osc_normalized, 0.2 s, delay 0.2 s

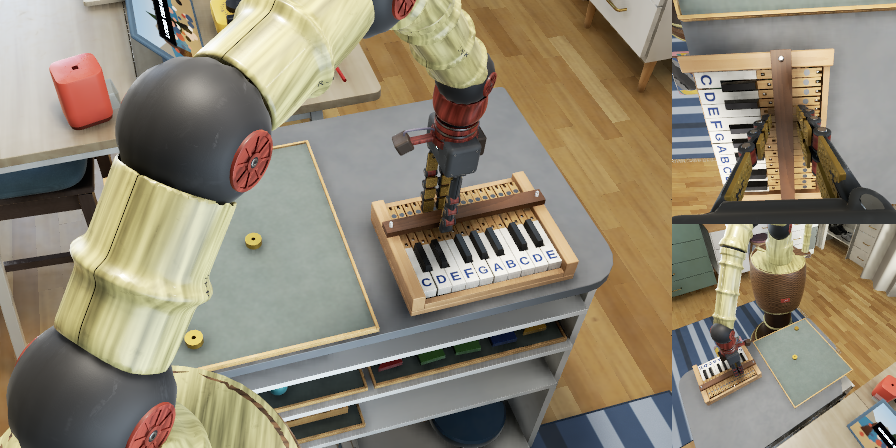R 605 -357 793, 0 1 -100, 96 29 0, 38. Base. Camera -278 -196 1754, 66 1 -75, 2 -100 1

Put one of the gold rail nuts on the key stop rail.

[-0.004, 0.123, 0.169, 0.001, -0.001, 0.251, 0.42, 0.000, 0.000, 0.000]
